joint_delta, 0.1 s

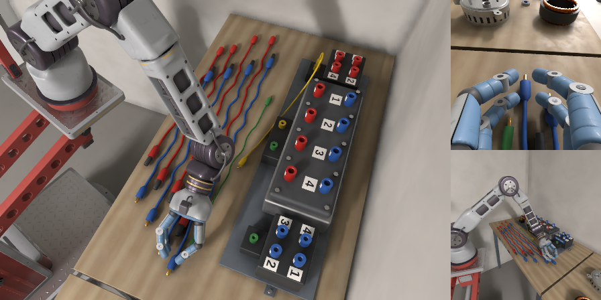R joints 85 45 108 -83 56 -129, 140 -594 43, -81 -23 -54, -33 94 8, 16, tips 18 -16 146, 18 16 146, -18 21 148, -18 -17 147. Torso joints 361. Base. Camera 30 -827 852, 41 34 -85, 64 -77 1

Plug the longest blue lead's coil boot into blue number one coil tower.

R500489502505501492499t500500500i500500500m500496499r500500500 B500500500
